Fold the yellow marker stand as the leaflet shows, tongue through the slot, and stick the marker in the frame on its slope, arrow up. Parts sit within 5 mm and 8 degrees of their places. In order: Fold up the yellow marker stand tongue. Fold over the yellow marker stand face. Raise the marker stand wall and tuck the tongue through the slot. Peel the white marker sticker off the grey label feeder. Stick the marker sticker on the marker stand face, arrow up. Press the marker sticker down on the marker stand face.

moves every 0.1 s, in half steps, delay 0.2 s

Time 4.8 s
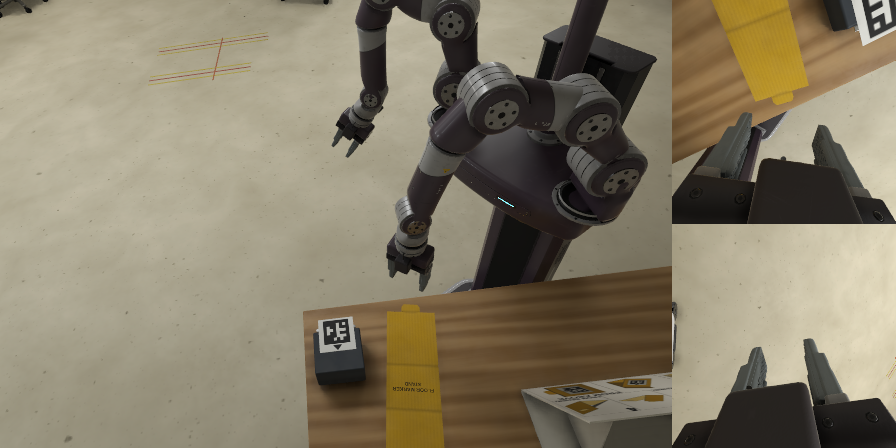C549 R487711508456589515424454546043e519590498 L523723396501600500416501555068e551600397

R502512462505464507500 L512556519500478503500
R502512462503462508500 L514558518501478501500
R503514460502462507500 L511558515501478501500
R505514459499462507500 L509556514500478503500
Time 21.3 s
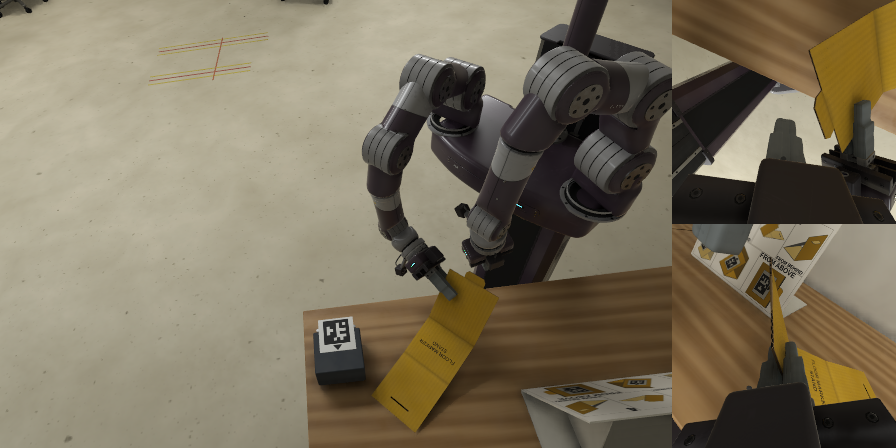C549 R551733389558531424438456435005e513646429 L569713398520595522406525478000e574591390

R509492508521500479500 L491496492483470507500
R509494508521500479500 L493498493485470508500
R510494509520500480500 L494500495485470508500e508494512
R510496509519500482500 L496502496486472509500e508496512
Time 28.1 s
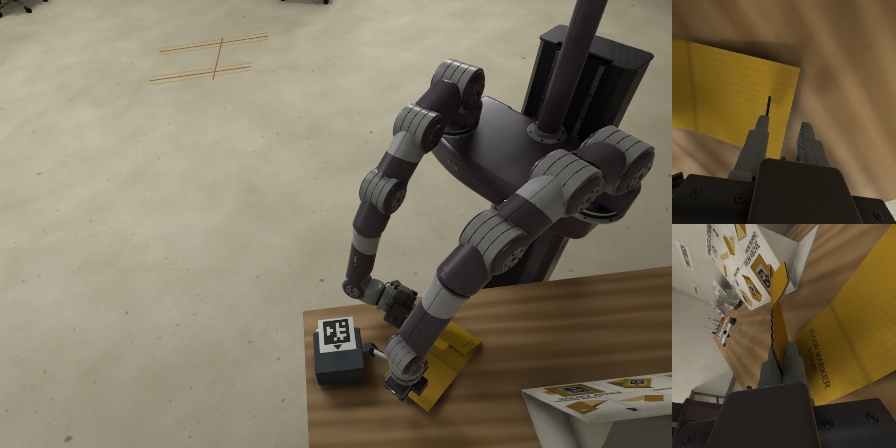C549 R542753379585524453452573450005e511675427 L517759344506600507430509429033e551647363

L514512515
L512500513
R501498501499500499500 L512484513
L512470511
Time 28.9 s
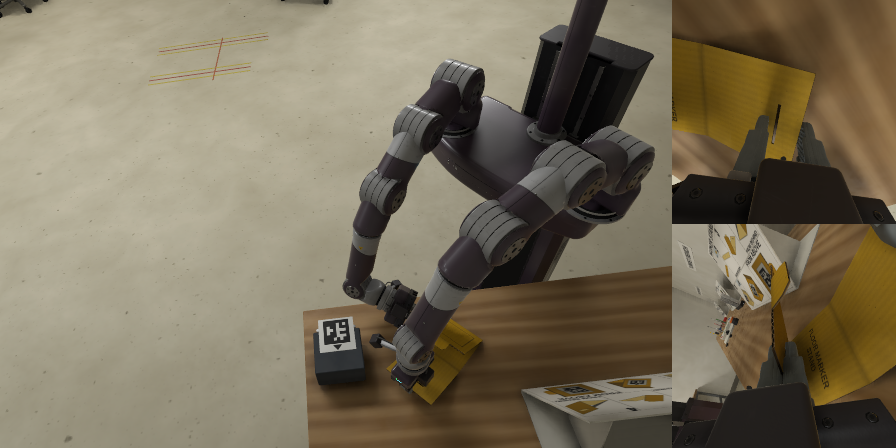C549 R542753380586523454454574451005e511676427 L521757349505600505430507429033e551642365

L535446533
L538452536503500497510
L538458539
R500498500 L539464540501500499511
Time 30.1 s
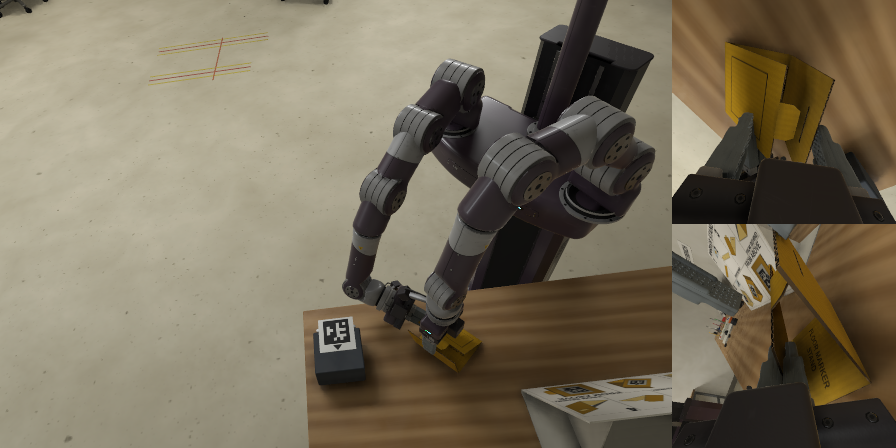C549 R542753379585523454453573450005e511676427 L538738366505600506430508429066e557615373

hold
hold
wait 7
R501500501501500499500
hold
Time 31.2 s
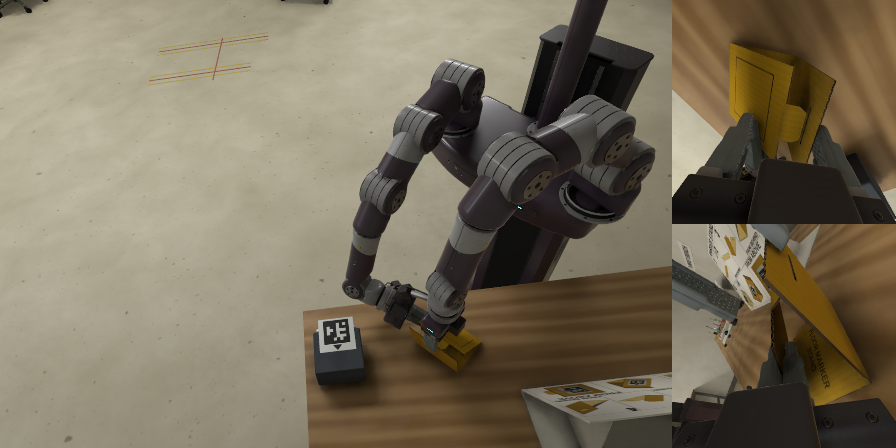C549 R542753379585523453453573450005e511676427 L539738367506600506430509429066e557615374

R500498500
hold
hold
hold
hold
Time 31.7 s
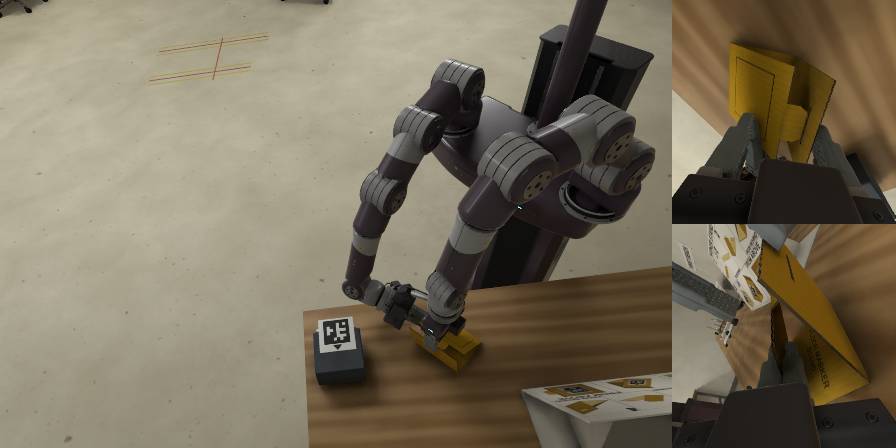C549 R542753379586523454453573451005e511677428 L539738367506600506430509429066e557615374

L507498507
L513498512
L510498509
hold
L501500501
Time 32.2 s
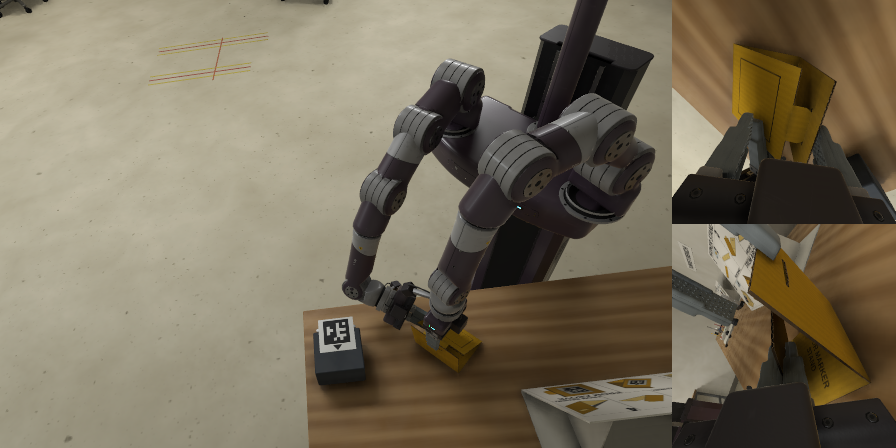C549 R542753379586523454453573451005e511677428 L540738368506600506430509429066e557614374

hold
hold
hold
R503496503499500501500 L508498509
R504494504496500504500 L514498515
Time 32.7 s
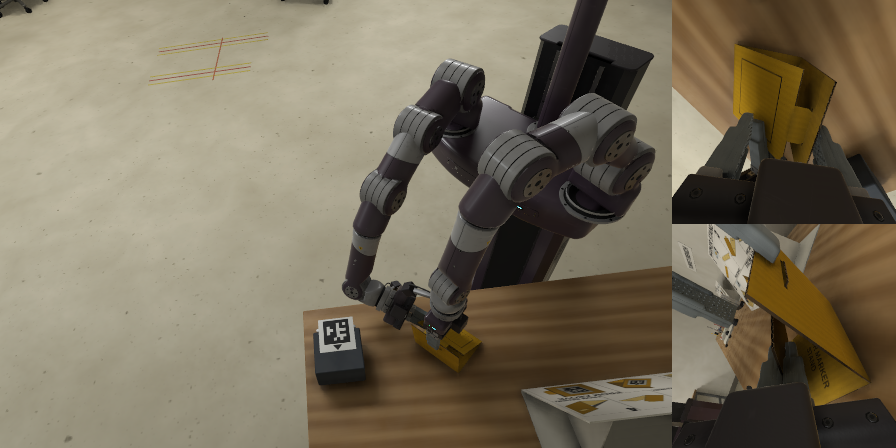C549 R542753379586523454453573451005e511677428 L540738368506600506430509429066e557615374

R504496504496500504500 L515498516
R503496503497500503500 L518498516
L516498515
L514500515
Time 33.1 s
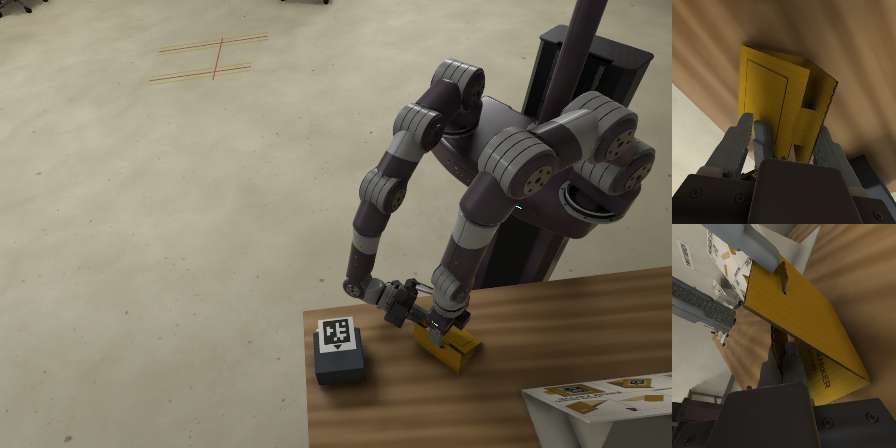C549 R542752379585524453452571449005e511675427 L542738371506600506430508429066e557614376

L512500513
L509498511
L507498507
L504500504
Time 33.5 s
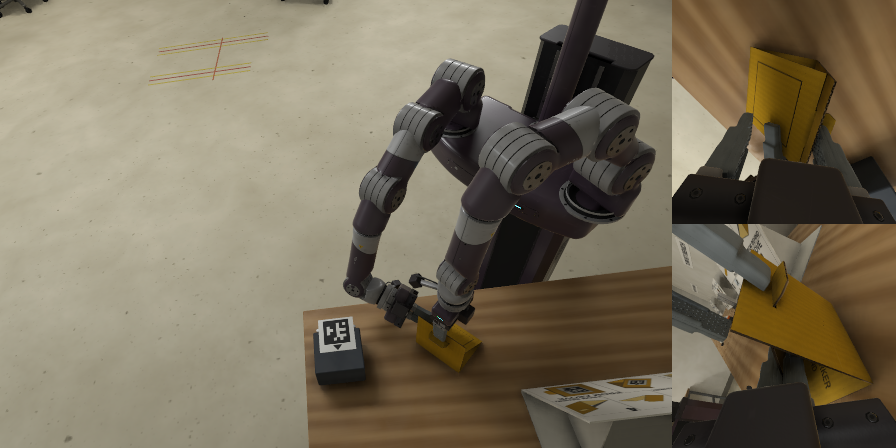C549 R542752380585524453451571449005e511675427 L545738373506600506430508429066e557613377

L500500497
L494498492
L489498488
L488498489
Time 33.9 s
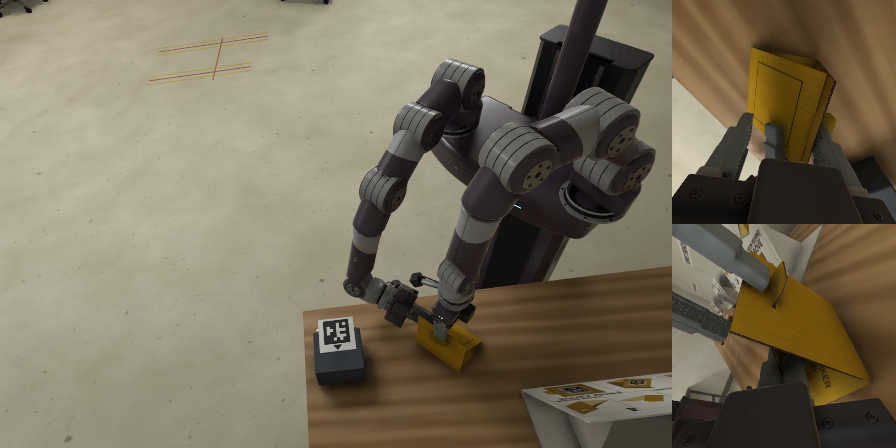C549 R542752380585524453451571448005e511675427 L545738374506600506430508429066e557613377

L494498495
hold
hold
R501498501500500500521 L501488501
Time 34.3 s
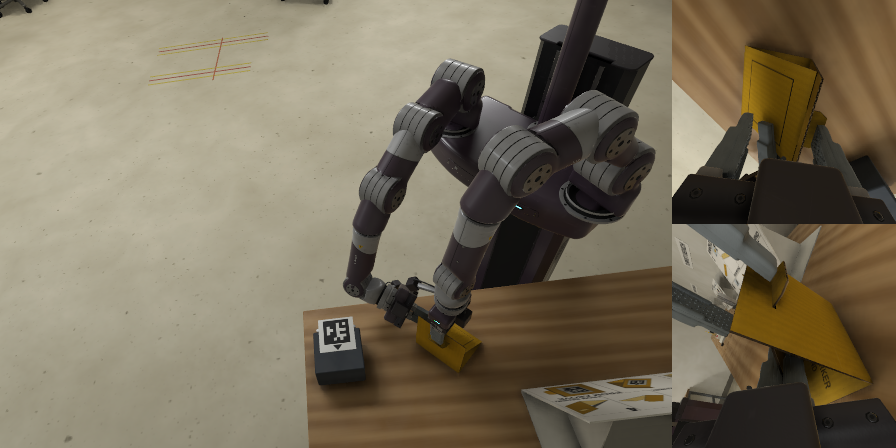C549 R542752379585524453451571449005e511674427 L543738371506600507430509429066e557614376

L501474501
L501456501
R500498503 L501442501500502500464
R488494511 L508446499500512500500
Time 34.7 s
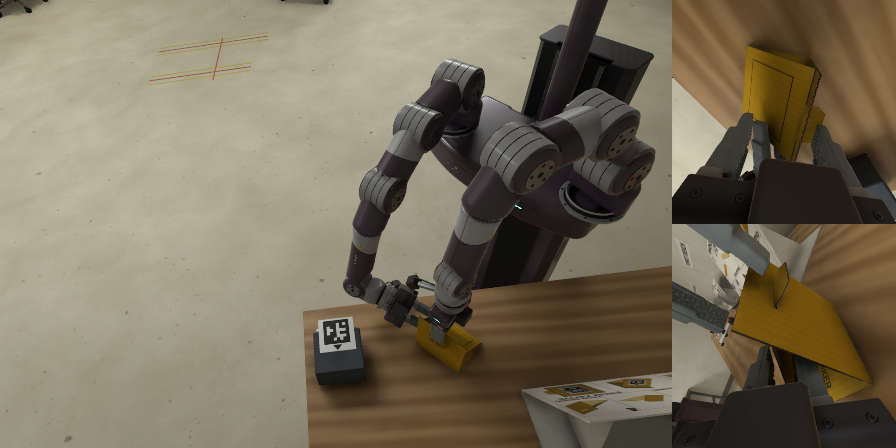C549 R542752379585524453451571449026e511674427 L543736371506600506430509429066e558611376

R471490520 L515454495500522503500
R455486527 L525452487500524503500
R445482532503500500516 L539446481500522503500
R443480540512506495500 L547446477500520503500
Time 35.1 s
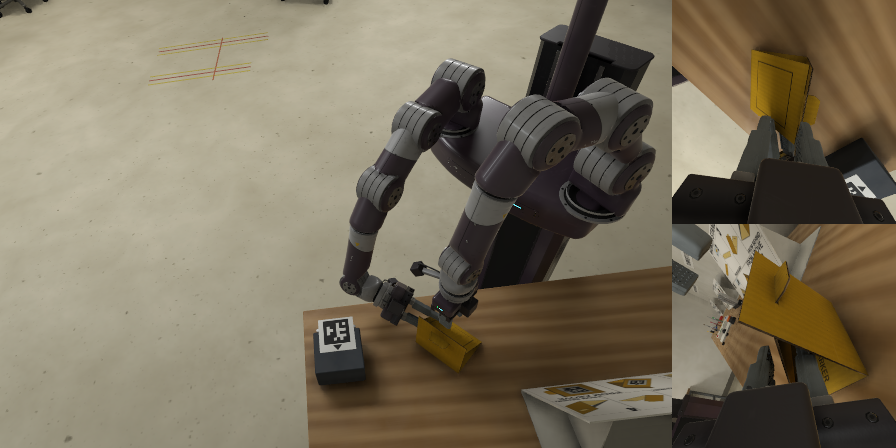C549 R539751382585524453451571449026e508674429 L544724371505600506424507435030e564601378

R443478546522514487500 L554450476499516501500
R442476553526520486500 L556454473499512501500
R438476560525524487500 L558454471499510501500
R439476563523524486500 L558456471497508500500
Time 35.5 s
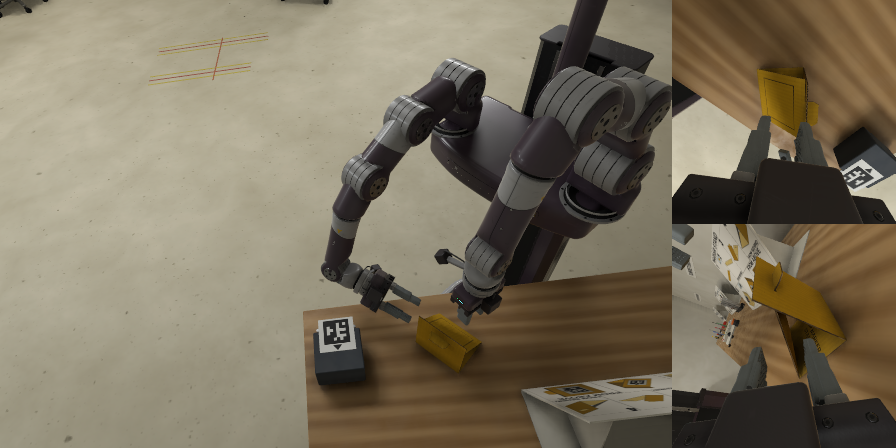C549 R528748388584525451452575455042e500670436 L552714366503600505416505447030e575591377

R439474566522524485500 L559458470497506500500
R439474566522526485500 L559458470497506500500
R442474566523524483500 L561458471497506500500
R443474567522524482500 L562460469497506500500
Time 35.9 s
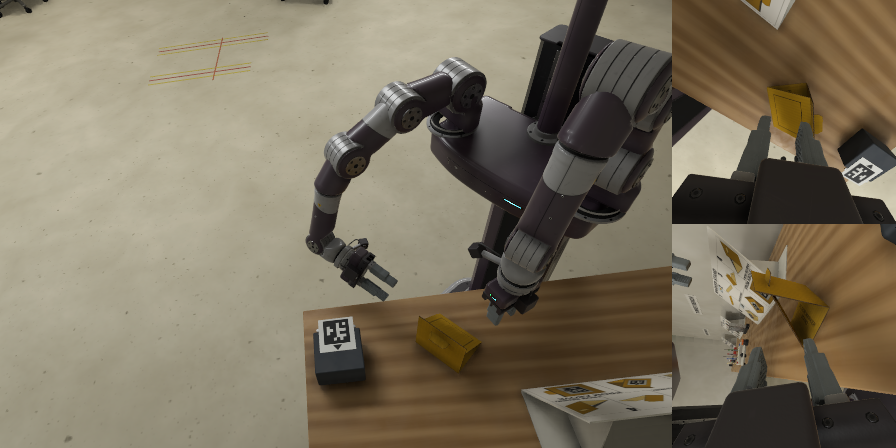C549 R512742403575526440455587482042e490662449 L566703359500600504412502453030e588582377

R443476567522522482500 L562460469496506499500
R442476566521520479500 L560458468496508499500
R444476563521520479500 L558458471497510497500
R454480552517516483500 L548464476497508497500
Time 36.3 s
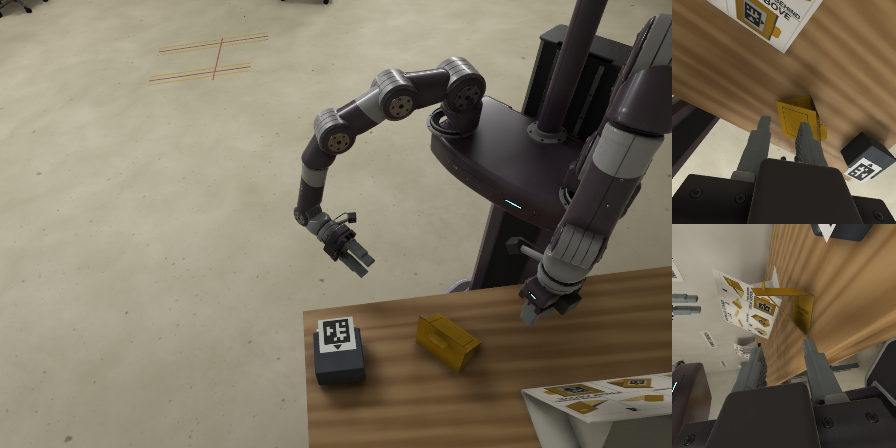C549 R498737418566528431466594505042e484656464 L579694352499600502409500458030e600576380

R467484540513512488500 L536472481
R481490521507506493500 L521484489500502497500
R495496506503502497500
hold
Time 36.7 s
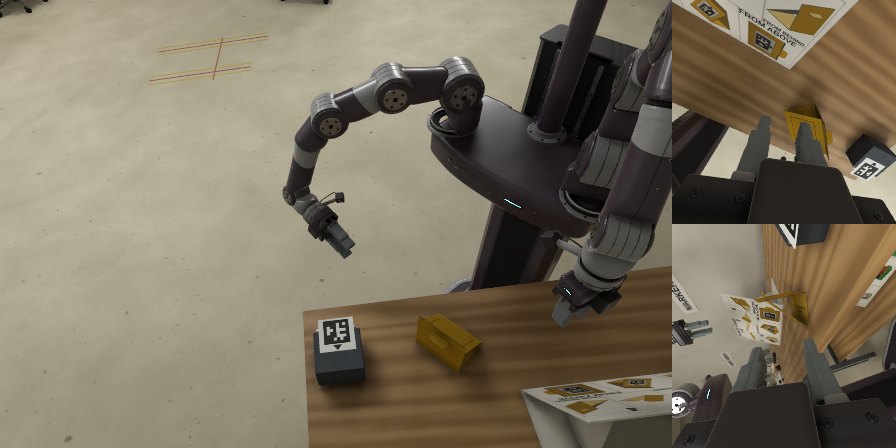C549 R488733429561529426480596521042e482654475 L588686347499600500407499463030e607572384

L503500500
hold
hold
hold
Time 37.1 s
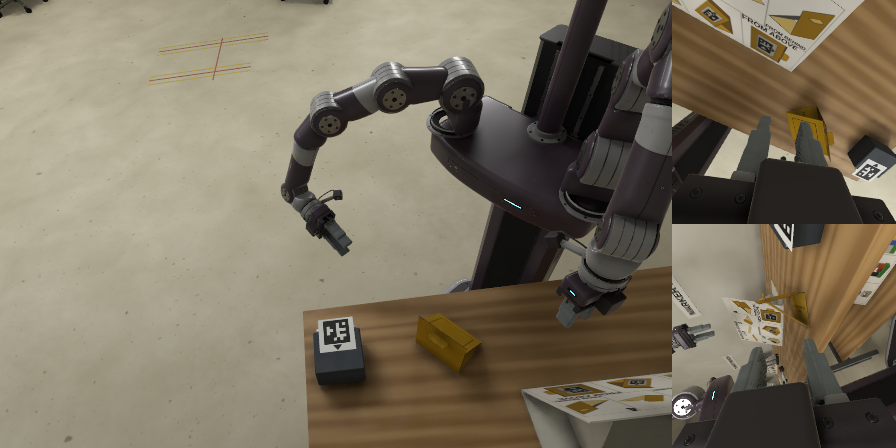C549 R487732430561529426481596523042e482654476 L589686346500600500407500463030e607572384

R503498500 L503500500
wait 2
L504498501
hold
B500498503
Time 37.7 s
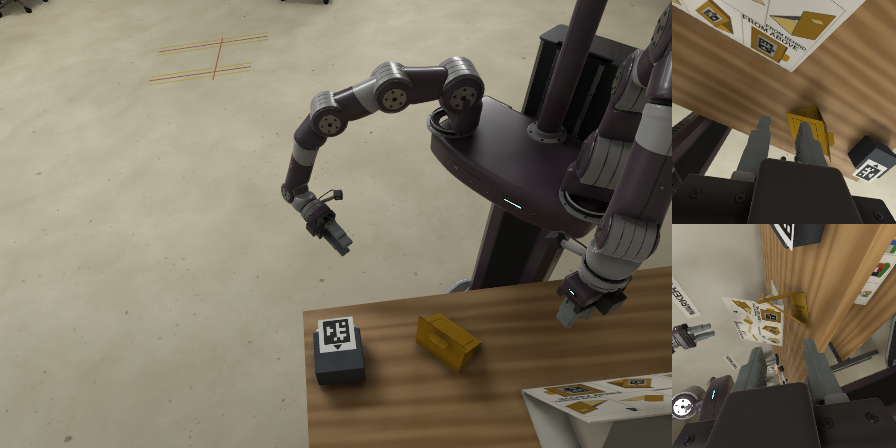C549 R487732430561529426481596523042e482653476 L589686346500600500407500463030e607572384

B502492511
B504483522
B505473533
B507465543
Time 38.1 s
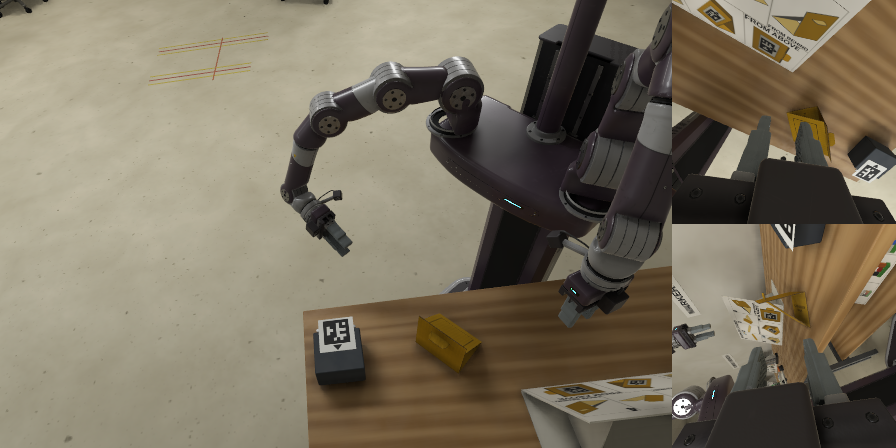C549 R487732429561530427481596523042e481653475 L590686347500600500407500463030e607572385

B509458552
B511452560
R500498500 L500500500 B513447567
B514443573
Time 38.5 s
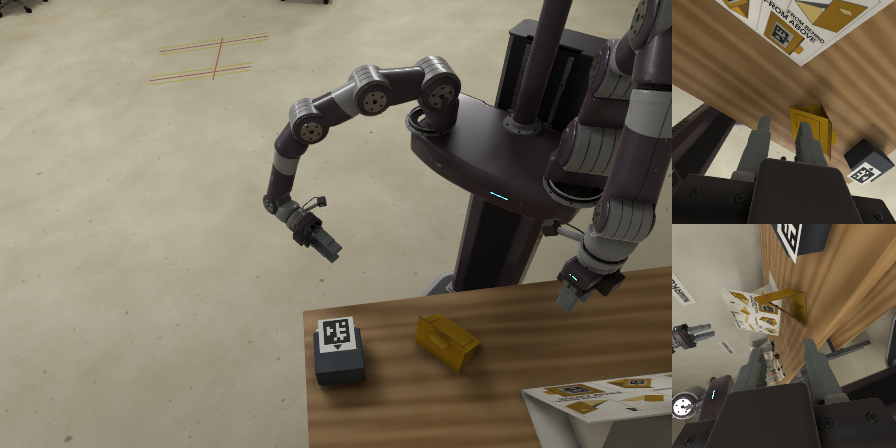C549 R478732424570530435478596520042e467654469 L592686356500600500413500450030e604572396

B515441576
B515440576
B515440576
B514441574
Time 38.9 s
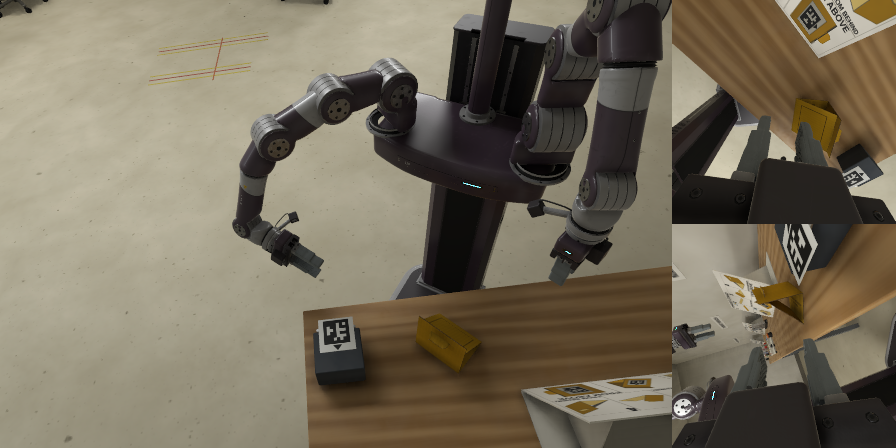C549 R467732413583529452474596515042e446653454 L592686372500600500426500433030e596572413

B513445570
B512450564
B511455557
B509461548
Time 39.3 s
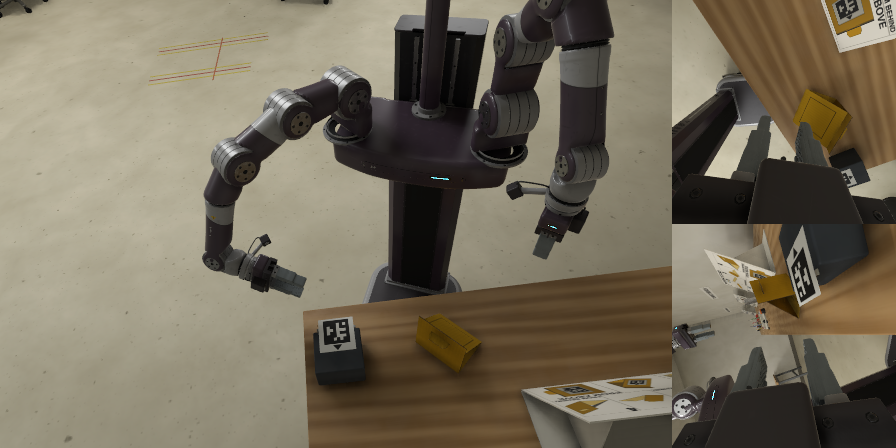C549 R457732400592529472472596508042e428653435 L588686388500600500443500418030e583572428

B507470538
B504478528
B502487517
hold
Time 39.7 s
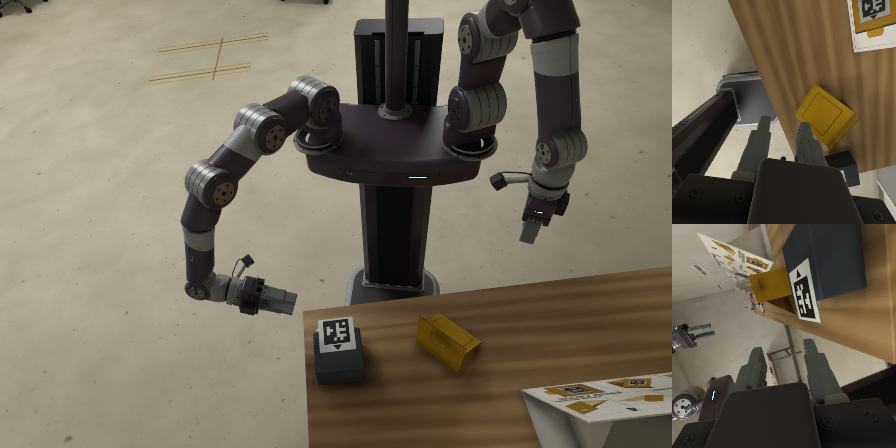C549 R452732389595529487471596504042e418653419 L584686397500600500456500410030e573572437

hold
hold
hold
hold
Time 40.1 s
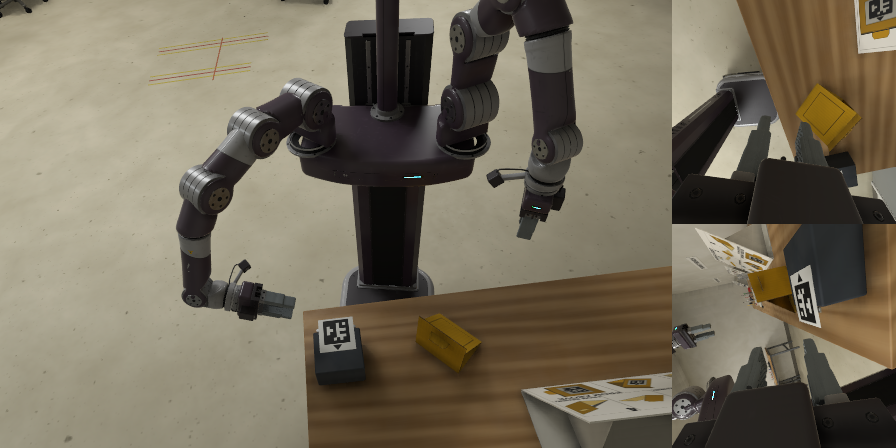C549 R452732387595529490471596503042e417653416 L584686399500600500459500409030e571572438

R503514503500500494500
R509528505499500489500
R514538505498498485500
R516544506498498482500
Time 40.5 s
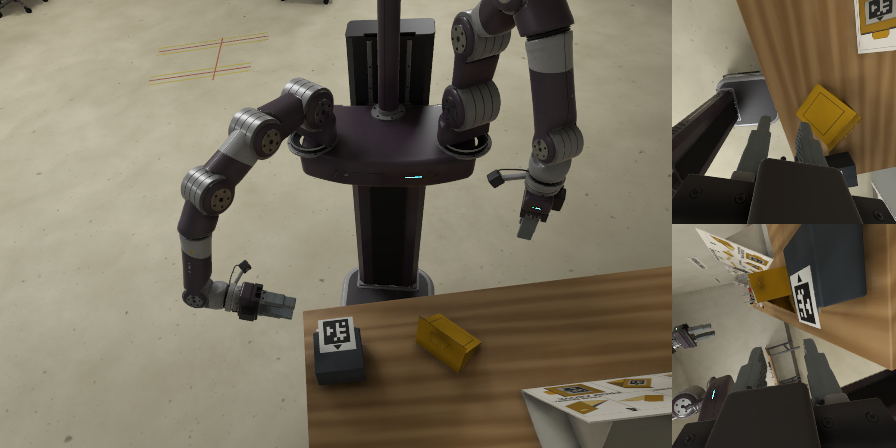C549 R452733387595528490472596503042e417656417 L583686399500600500459500409030e571572438

R519548506498500482500
R523546504496502483500
R531540504498500487500
R541530502499500489500
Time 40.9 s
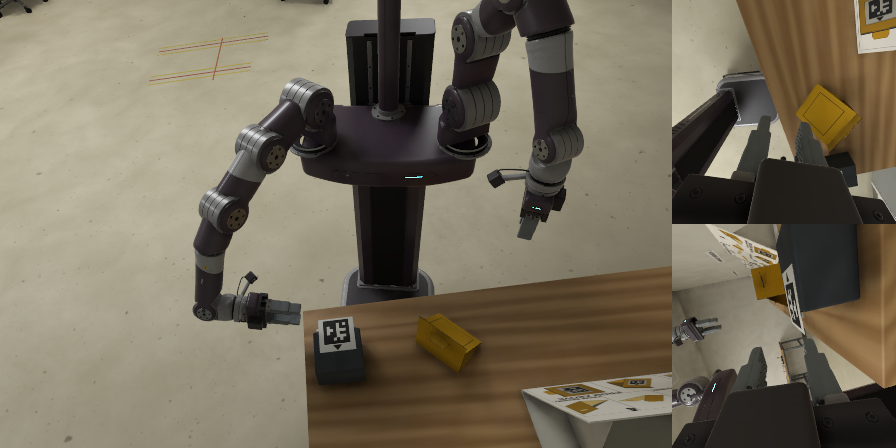C549 R455743388598515491485599502042e420675420 L584686399500600500459500409030e571572438

R549518498
R554506497
R544500496
R528498498
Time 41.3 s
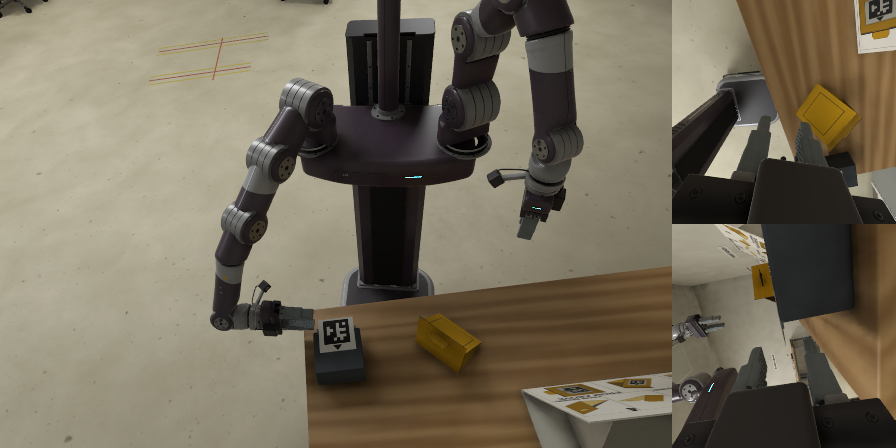C549 R462750389599507491493600501042e428688422 L584686399500600500459500409030e571572438

R514498499
hold
hold
R500498503500500500460
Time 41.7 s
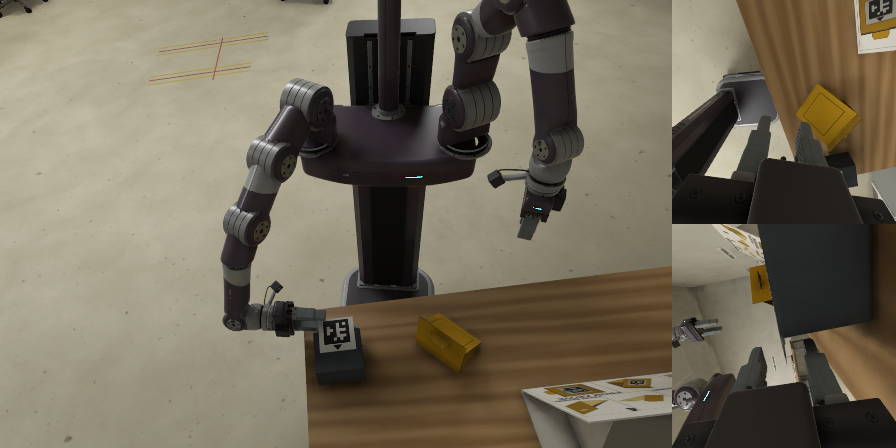C549 R470750388599507491493600501042e430685419 L584686399500600500459500409030e571572438

R500498503500500500460
R501498501500500500463
hold
hold
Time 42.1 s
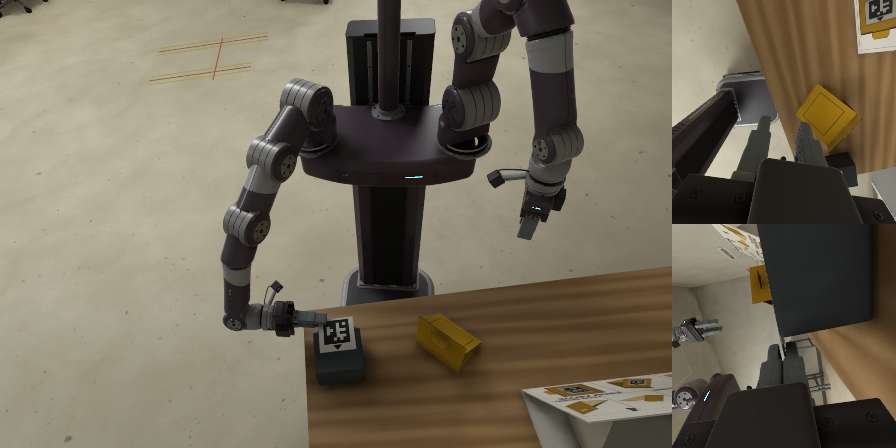C549 R470750388599507491493600501000e430685419 L584686399500600500459500409030e571572438

hold
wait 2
R501494501
R501490501
R501482501
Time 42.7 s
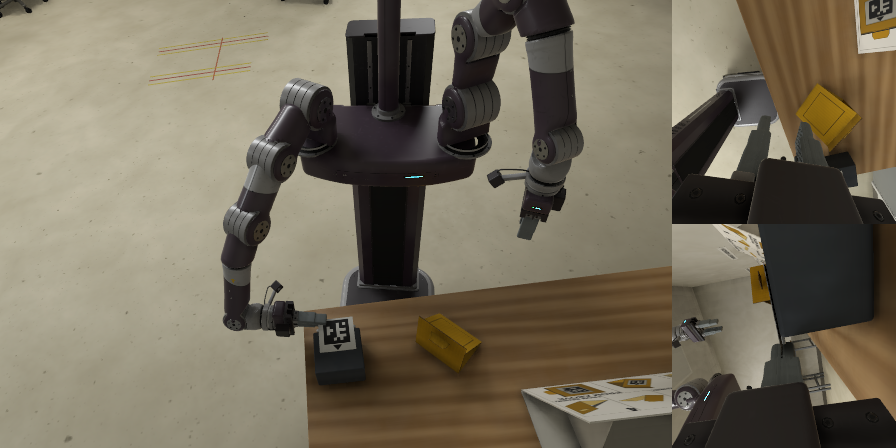C549 R470750388599507491493600501000e430685419 L584686399500600500459500409030e571572438

R501472501
R499458504
R493450505
R483444504499500499500
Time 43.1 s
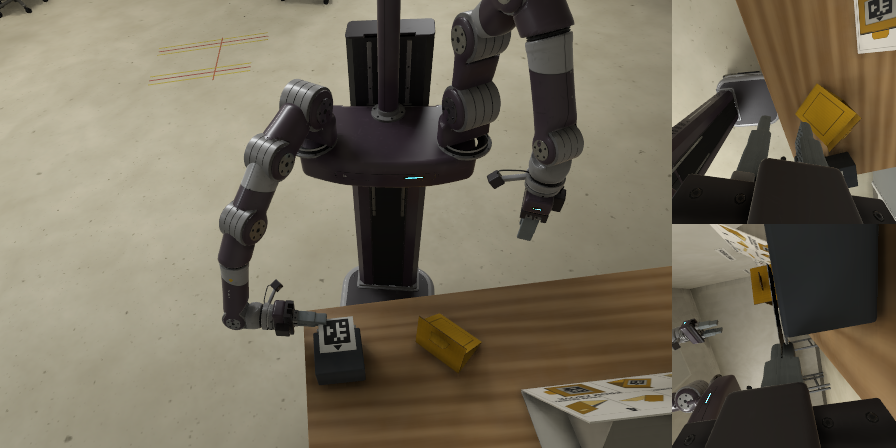C549 R471749387599508491492600502000e429680417 L583686399500600500459500409030e571572439

R472442504
R469448505
R472458504
R483474504
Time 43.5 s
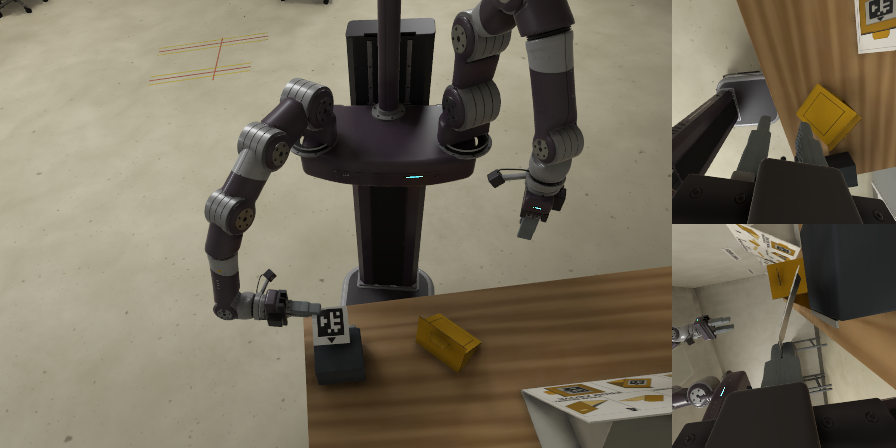C549 R468737388599507490493600501000e424668415 L584686399500600500459500409030e571572438

hold
hold
hold
hold
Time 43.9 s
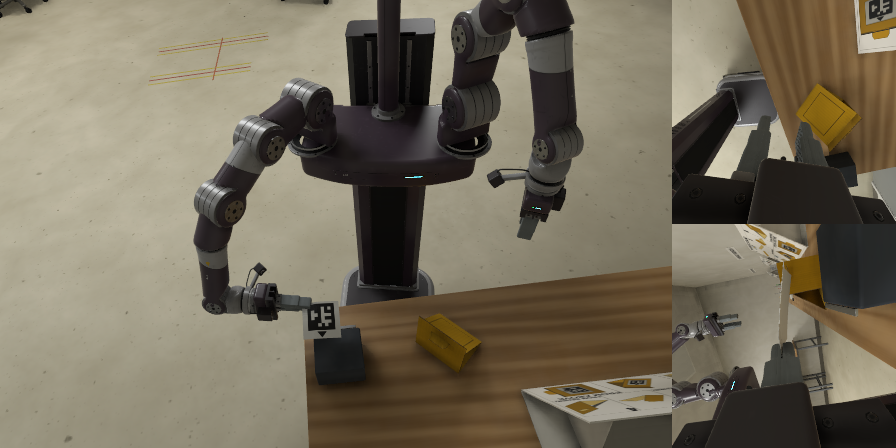C549 R463730388599507490493600501000e421663415 L584686399500600500459500409030e571572438

R503496500493506499500 L493502505
R504492498486514498500 L485506508500498500500
R508490497479518497500 L476508508
R514488496474522496500 L471506509
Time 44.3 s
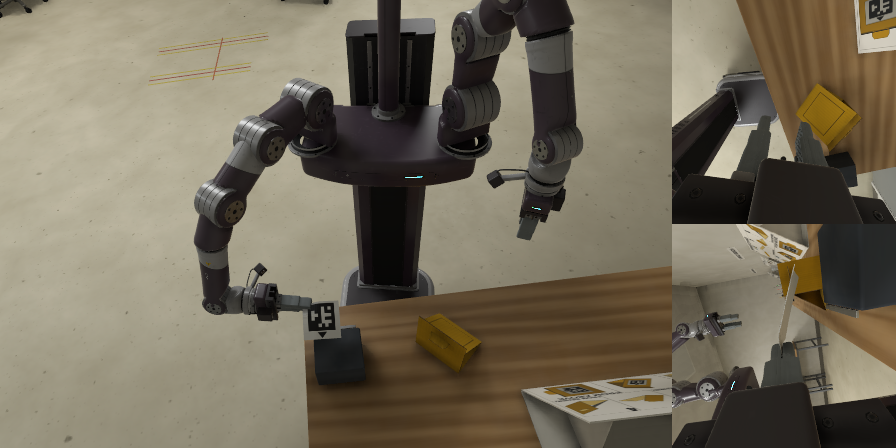C549 R463730388599506489493600499000e421663415 L583686399500600500459500409030e570572438

R522488496471522496500 L468504509
R530488497469520499500 L467504510
R541490499470520500500 L468506512499502501500
R548490500469518502500 L469510510
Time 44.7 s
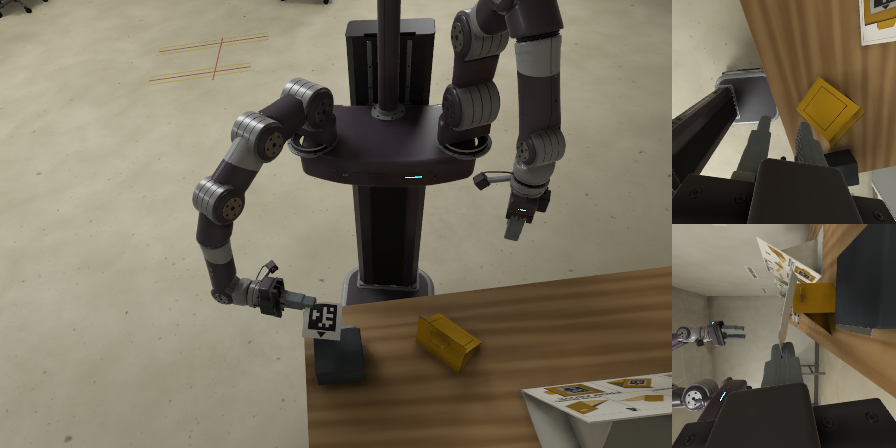C549 R466728387596500473495598481000e421661416 L577688401501600500460500408030e568572438

R560492502468514503500 L474516509
R568494502466514505500 L476520508
R578494502466512505500 L482526505
R585494503465508506500 L488528505500498503500
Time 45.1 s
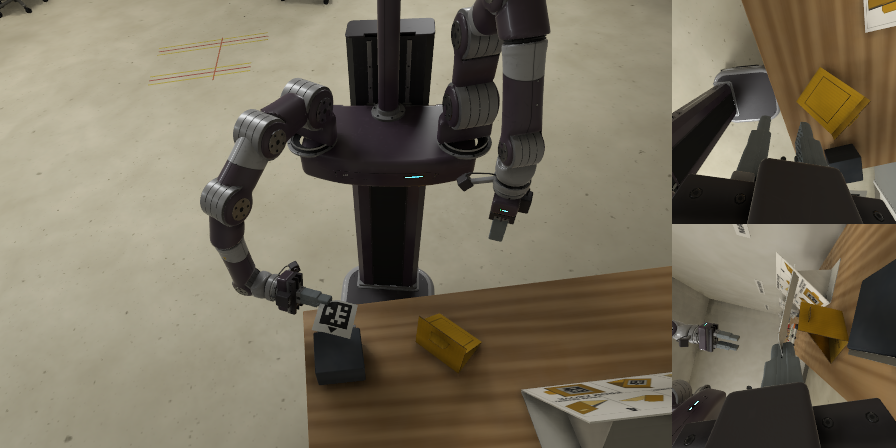C549 R475726387592494462491592462000e426662414 L570690403501600500459500409030e566573438

R591496506464504508500 L493524505499496501500
R595498507465504509500 L497518503500496500500
R600498508465502509500 L500510503
R602500508465500509500
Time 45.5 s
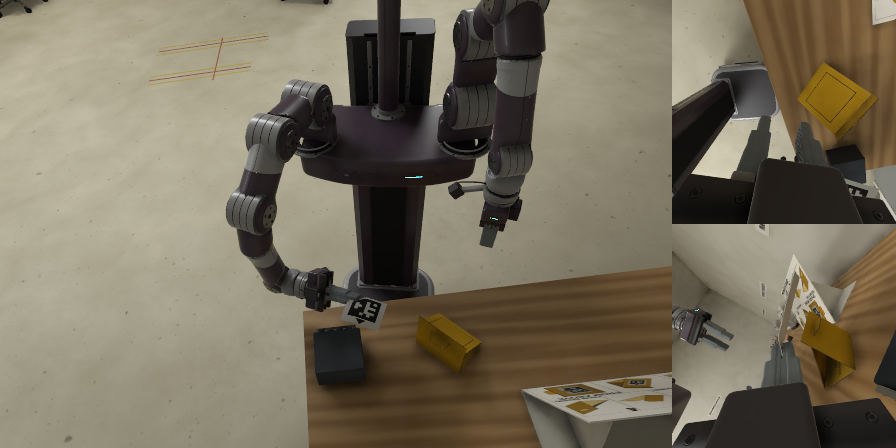C549 R493725387590487458483578439000e441665408 L567696404500600500460500408030e565576433

R600500508467500510500
R597500508465502512500
R594500506467504513500
R591500506467504513500
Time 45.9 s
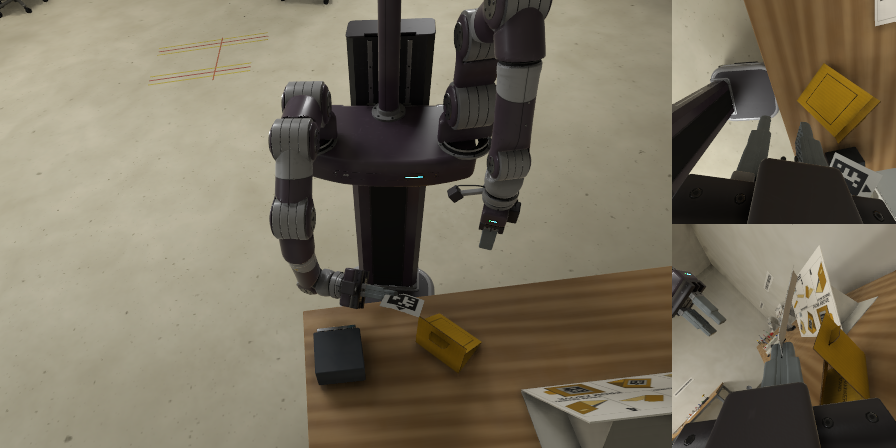C549 R517725388591482462477555420000e463668405 L567698404500600500461500408030e565576431

R585500506467506513500
R581500505468506515500
R578498505470508516500
R573498506470508516500
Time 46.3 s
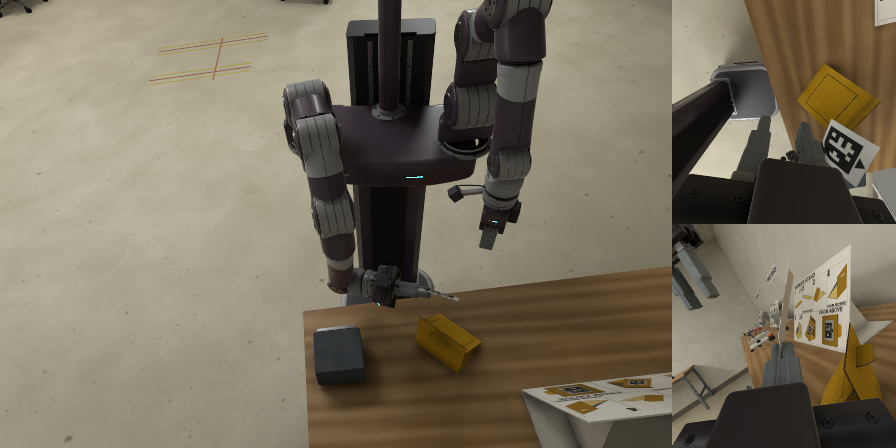C549 R535726389591481464471533410000e484669406 L567698404500600500461500408030e565576431

R557498505475508513500
R540498503482506511500
R521496503
R506496502
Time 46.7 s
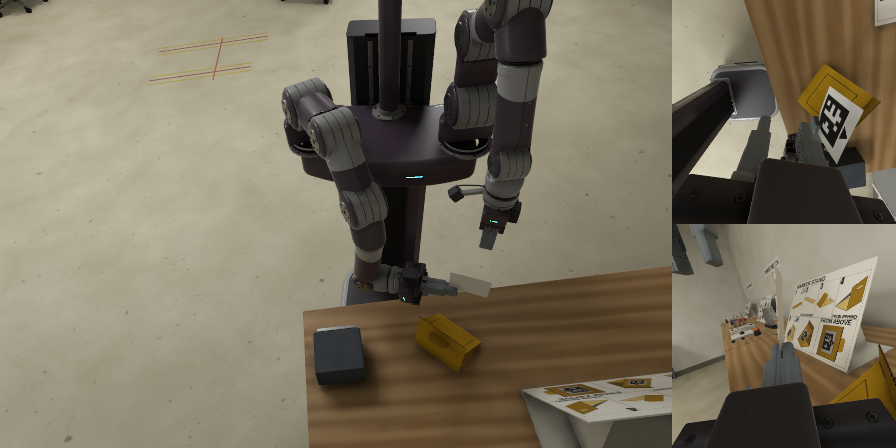C549 R553726390591483462463505407000e499668411 L567698404500600500461500408030e565576431

R499498501500500500500
hold
hold
hold
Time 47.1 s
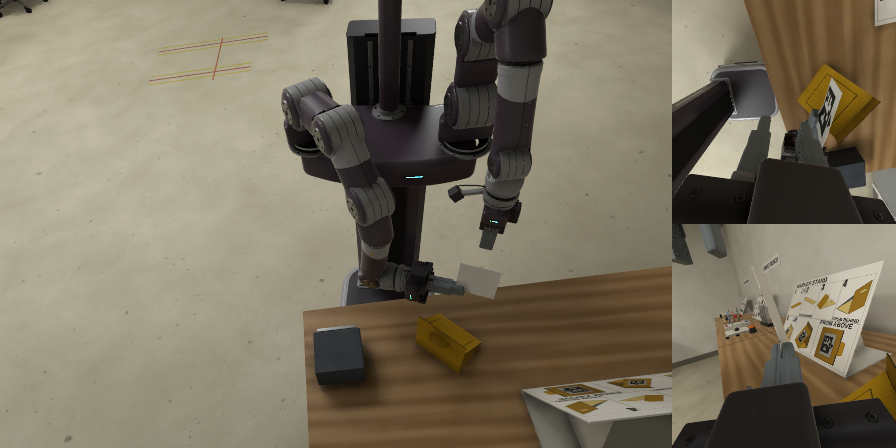C549 R556726390591484462461500408000e502667412 L567698403500600500461500408030e565577431

L497498503
R497498503 L496498502
hold
hold
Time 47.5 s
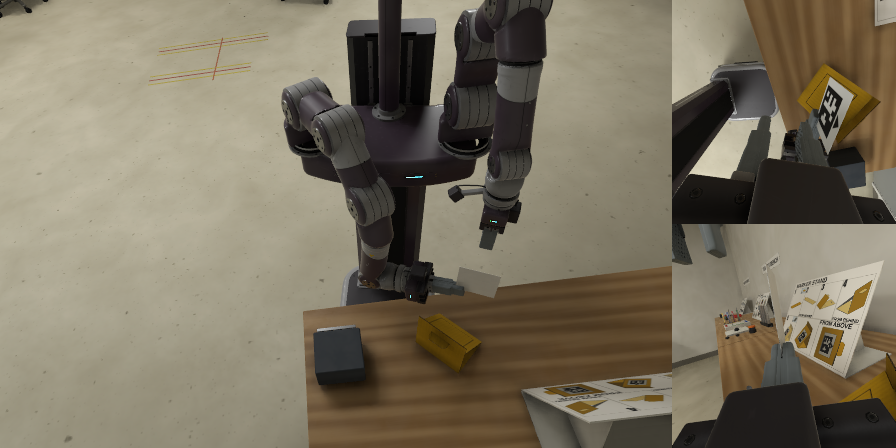C549 R556726390591484462461500408000e502667412 L567698404500600500461500408030e565577431

hold
L492496488
L484496473
L481498461501502499500
